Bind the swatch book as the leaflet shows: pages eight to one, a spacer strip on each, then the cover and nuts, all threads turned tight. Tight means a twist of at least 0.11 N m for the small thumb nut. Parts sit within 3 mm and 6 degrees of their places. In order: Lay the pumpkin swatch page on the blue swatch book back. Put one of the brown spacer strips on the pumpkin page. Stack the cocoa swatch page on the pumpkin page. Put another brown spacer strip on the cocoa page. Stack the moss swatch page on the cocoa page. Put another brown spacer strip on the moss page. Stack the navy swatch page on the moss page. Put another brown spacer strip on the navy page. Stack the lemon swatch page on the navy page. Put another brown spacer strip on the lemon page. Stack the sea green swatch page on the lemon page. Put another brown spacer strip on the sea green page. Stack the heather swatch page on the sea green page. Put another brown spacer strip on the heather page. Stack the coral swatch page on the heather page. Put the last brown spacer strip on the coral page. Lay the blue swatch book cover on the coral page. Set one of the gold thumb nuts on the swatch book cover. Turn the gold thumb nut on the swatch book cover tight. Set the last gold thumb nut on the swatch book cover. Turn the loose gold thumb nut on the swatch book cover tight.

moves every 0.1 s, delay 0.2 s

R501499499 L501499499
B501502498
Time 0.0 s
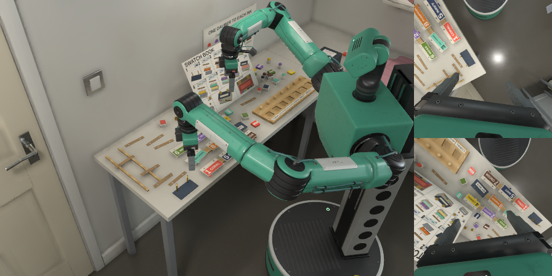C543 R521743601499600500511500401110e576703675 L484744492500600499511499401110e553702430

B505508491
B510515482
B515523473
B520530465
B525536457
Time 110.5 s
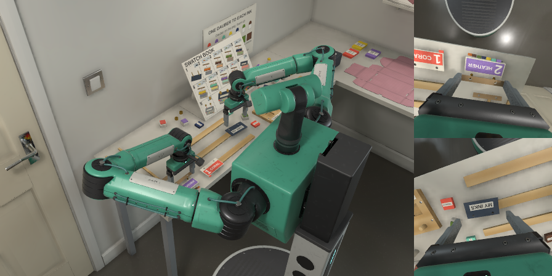C543 R531799606500600500423500436106e622725616 L473802516500600500430500429099e421719444

L500508499
L500507499
hold
hold
hold
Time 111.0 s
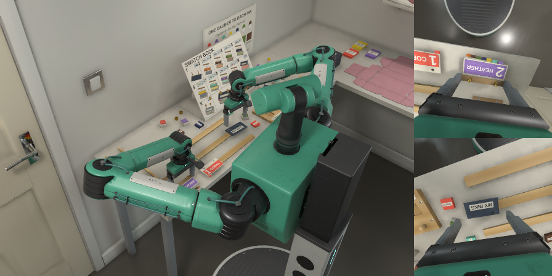C543 R531799606500600500423500436106e622725616 L473806516500600500430500429099e421721445

L500500498500500500507
hold
hold
hold
L501494499
L501486499
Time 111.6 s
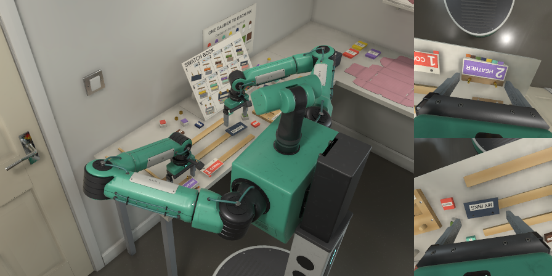C543 R531799606500600500423500436106e622725616 L473806516500600500430500429106e421721445

L504479503
L510474509
L518477518500499500500
L527486528e512492536
L533495533e517497546
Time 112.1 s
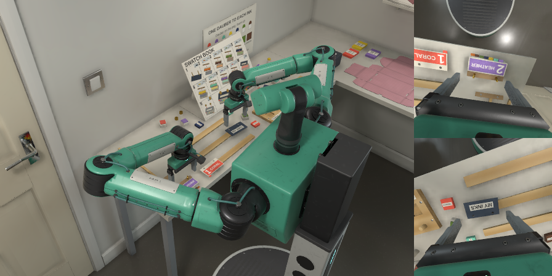C543 R531799606500600500423500436106e622725616 L476797519500600500430500428106e423715449

L535501535e520501548
L533505533500499500500
L531508531
L526508526
L519506519
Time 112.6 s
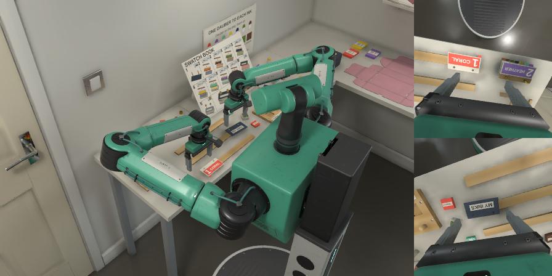C543 R531799606500600500423500436106e622725616 L494796538499600499431499427106e434716474

L511503510
L504501503
hold
L500499499
hold
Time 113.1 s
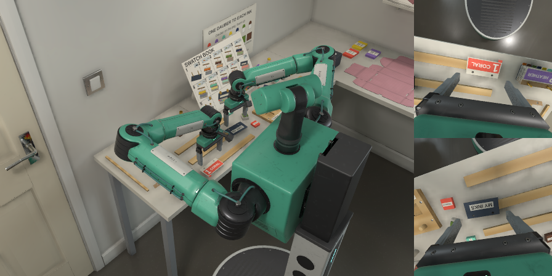C543 R531799606500600500423500436106e621725616 L501799545500600500431500427106e438718481

L501504499
L501512498
L501518497
L501520498501500499500
L501520498
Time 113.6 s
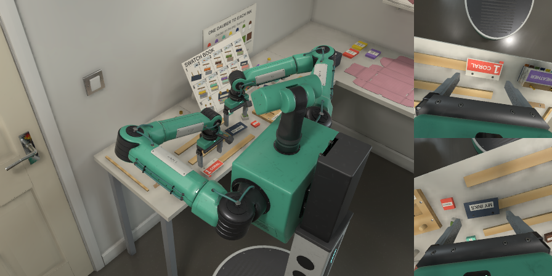C543 R531799606500600500423500436106e622725616 L502805545500600500431500427106e438721482

L500518498
L501512499
L500505499
hold
hold
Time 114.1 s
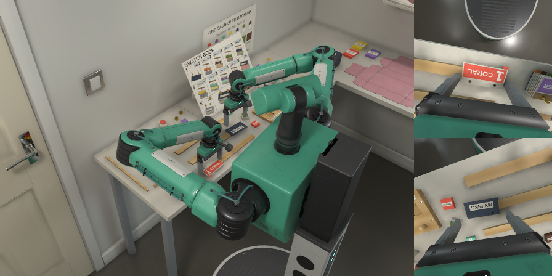C543 R531799606500600500423500436106e622725616 L502812545500600501431501427106e438726483

hold
L501499499500500500490
hold
hold
hold
L500494499
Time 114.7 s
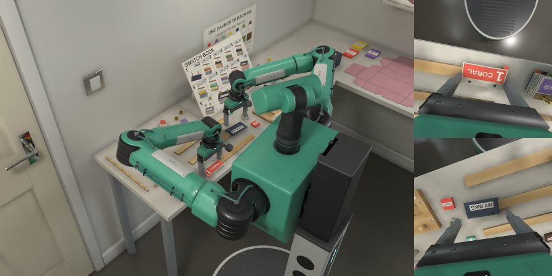C543 R531799606500600500423500436106e622725616 L502812545500600500431501427099e438726483

L500486499
L499474497e499484496
L498462495e498475492
L493463486
L484476469
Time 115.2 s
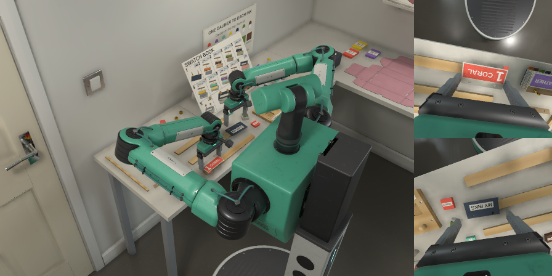C543 R531799606500600500423500436106e621725616 L501799544500600501431501427099e438719481

L476489458
L473497454
L475504455
L477509458e483502459
L481509465
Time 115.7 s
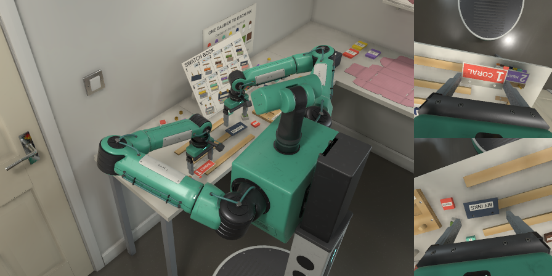C543 R531799606500600500423500436106e621725616 L489796523500600501431501427099e426715459

L486507474
L492505483499501500500
L497502493
hold
L500499499
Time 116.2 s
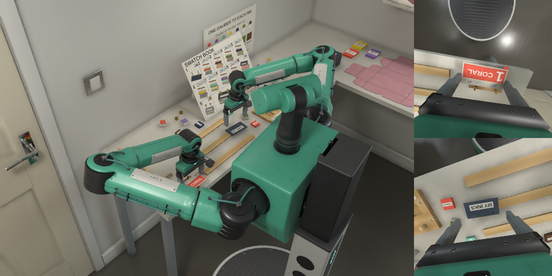C543 R531799606500600500423500436106e622725616 L483799512501600500431501428099e422716446

hold
L497499500
L492500502
L488500503
L486500504501500500500
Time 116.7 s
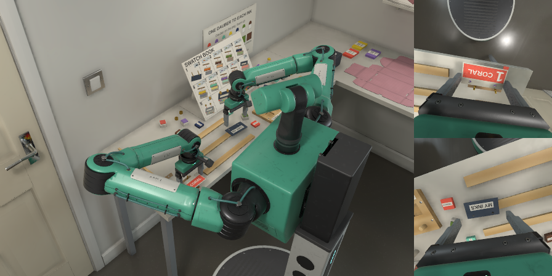C543 R531799606500600500423500436106e622725616 L481799512501600500431500428099e422716446

L486500504
L489501502
L493501501
L498502500
L500504499
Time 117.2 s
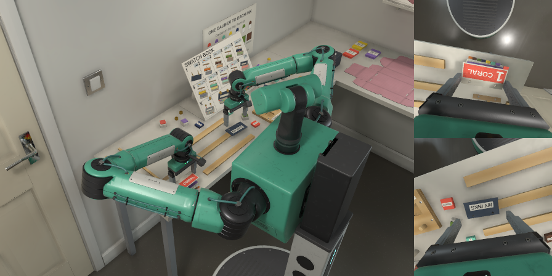C543 R531799606500600500423500436106e622725616 L474800515501600501430501428099e421718443

L500505499
L500508499
L500511499
L501510498
Le500500501
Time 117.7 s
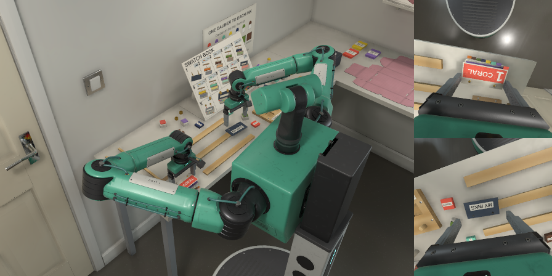C543 R531799606500600500423500436106e622725616 L474805515501600501431501428099e420720444

hold
L500499499
hold
hold
L500499499500500500507
hold
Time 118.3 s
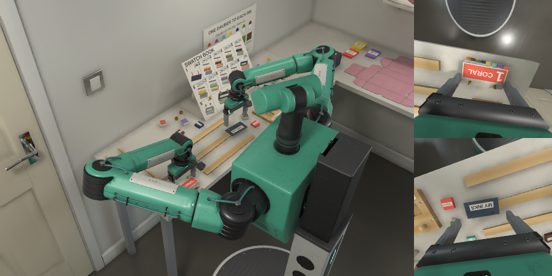C543 R531799606500600500423500436106e622725616 L475806515501600501430501428099e421720444

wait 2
L500498499
L500489499
L498480500
L487480505
L473486512500500501500
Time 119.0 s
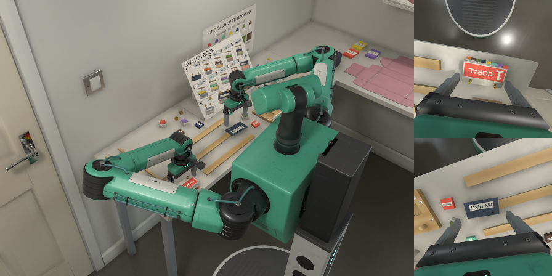C543 R531799606500600500423500436106e622725616 L474802515500600501430501428106e421718443

L462497517
L457506519e499505499
L464508515
L476504510
L489502504
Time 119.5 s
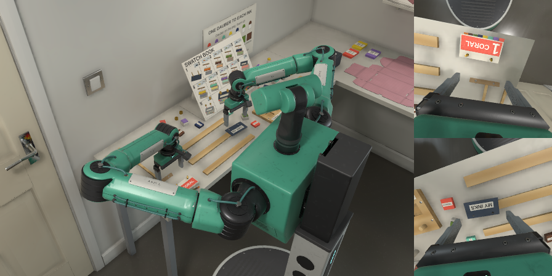C543 R531799606500600500423500436106e622725616 L455800524500600500430500428106e420718441

L497500500
hold
L500499499
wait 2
L501508499
L502517499500501500500
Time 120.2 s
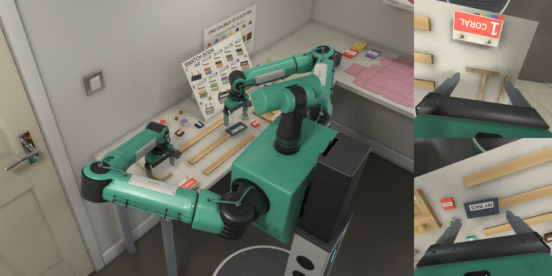C543 R531799606500600500423500436106e622725616 L452801525500600500430500428106e420719441

L502521498
L501520498
L500519499
L500516499
L500510498
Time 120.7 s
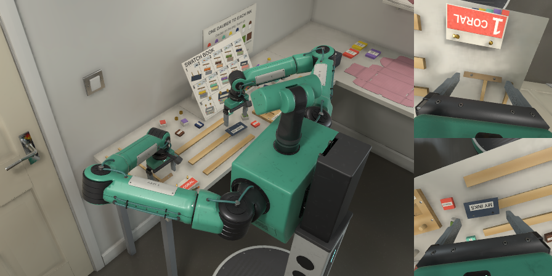C543 R531799606500600500423500436106e622725616 L453810525500600500430500429106e420725443

hold
L501500499500500500500
L501500499500500500491
hold
hold
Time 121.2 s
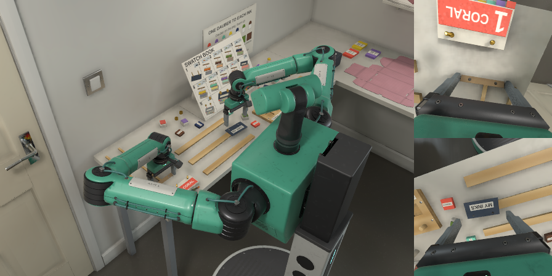C543 R531799606500600500423500436106e622725616 L453814525499600500430499429106e420727444

hold
L500498499500500500497
L500490499
L502479498
L511471494e501482496
L520471490e502482498
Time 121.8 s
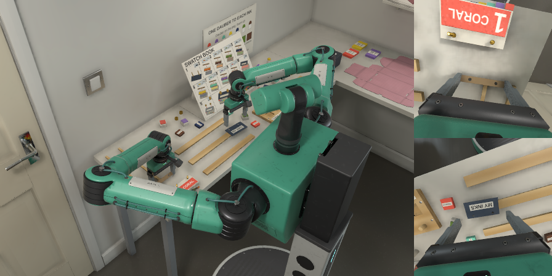C543 R531799606500600500423500436106e622725616 L454808525499600500430499429099e420724443

L523485488e501491499
L521504489e501501504
L514516493
L506519496
L502520498
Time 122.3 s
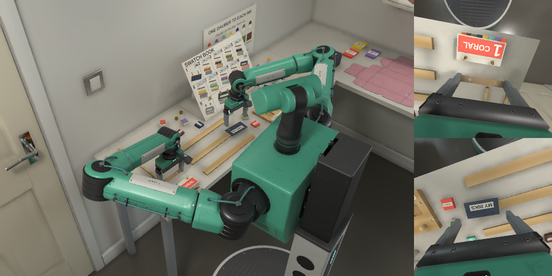C543 R531799606500600500423500436106e622725616 L463807521499600500430499429099e420721443

L501518498
L500511499
L500505499500500500509
hold
hold
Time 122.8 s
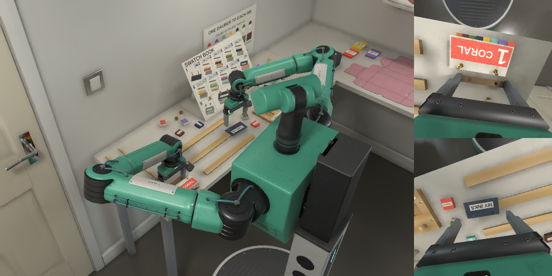C543 R531799606500600500423500436106e622725616 L464814520499600500430499429100e420725445

hold
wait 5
L500499499501501499500
L500500500
L500501499
hold
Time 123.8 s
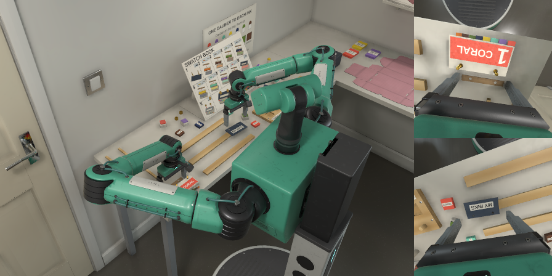C543 R531799606500600500423500436106e622725616 L463814520500600500429500429109e420726444

L501501499500500500489
hold
hold
L501501499500500499497
L501499499
L501494499
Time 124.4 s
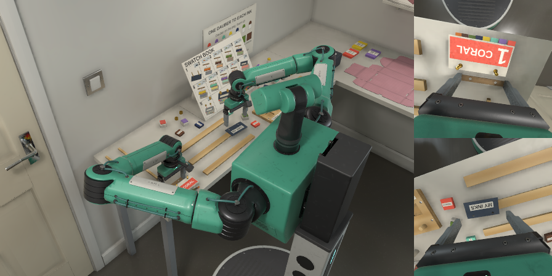C543 R531799606500600500423500436106e622725616 L463814520500600500429500429099e420726445

L500485499501500500500
L500474499
L502467498
L509470496500499500500e502480497
L517478494e503485502
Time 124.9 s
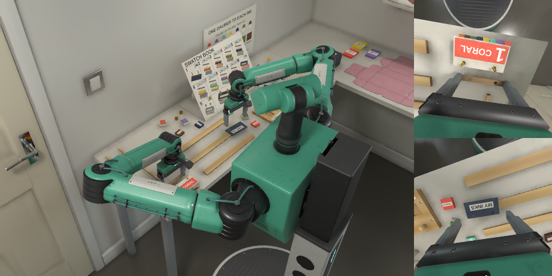C543 R531799606500600500423500436106e622725616 L464806520500600500429500429099e420721442

L519490493
L516500494
hold
L503501498
hold
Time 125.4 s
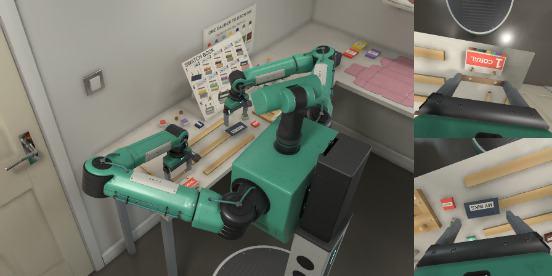C543 R531799606500600500423500436106e622725616 L471799518500600500430500429099e421717444

hold
L502500497
L504501495
L504501494500501500500
R500500499 L503502495
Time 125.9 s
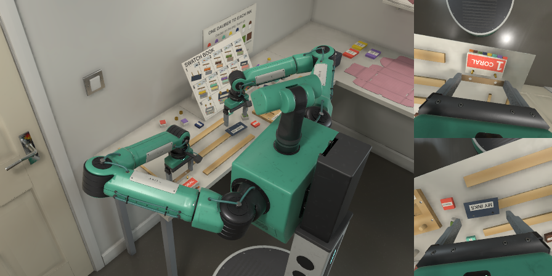C543 R531799606500600500423500436106e622725616 L473800517500600500430500429099e421717444

R500507500500501500500 L502503497
R500515501 L501503498
R500519501 L500504498
R500519501 L500506499
R500518499 L500509499
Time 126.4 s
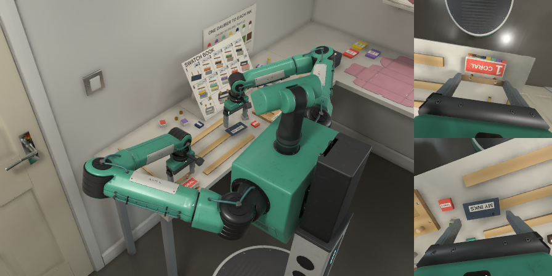C543 R531804607500600500423500437106e621727617 L473801516500600500429500429099e421718444

R500515499 L500510499
R500508499 L500506498
hold
L501499499
hold
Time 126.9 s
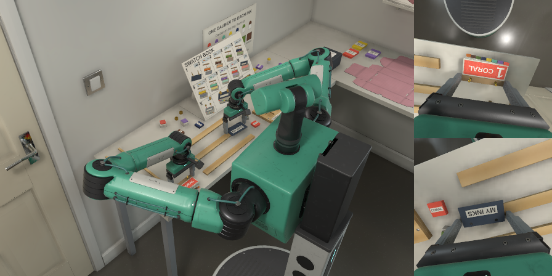C543 R531811607500600500423500437106e619729617 L473805516500600500429500429099e421720444

hold
hold
R501499499500500500490 L500499499500500500507
hold
hold
hold
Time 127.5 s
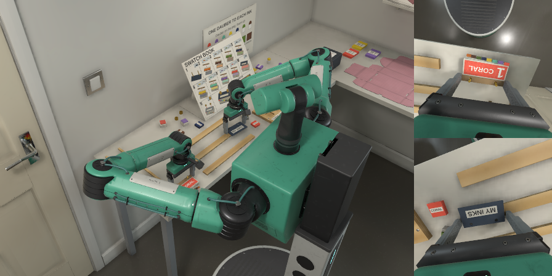C543 R531811607500600500423500437099e619729617 L473805516500600500429500429106e421720445

R500494498 L500495499
R500486499 L500487499
R499474498 L495478496500499500500
R498461495501499500500e500488499 L486473492500498500500e499484481
R492463483e491485501 L475474487500497500500e498486472
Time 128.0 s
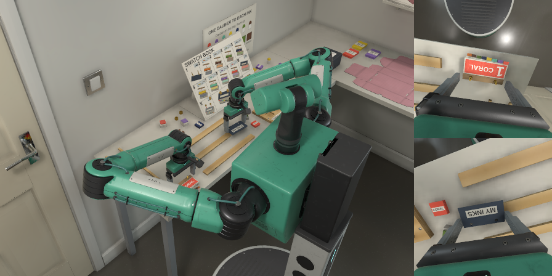C543 R531806607500600500423500437099e621728617 L472800516500600500430500429106e421718443

R483476467500499500500 L464480483500497500500e496491462
R477487457500498499500 L456486481500497500500
R476492455 L454489481500497500500
R477493454500499500500 L454491481500497500500
R477493454e454488502 L456493480500497500500
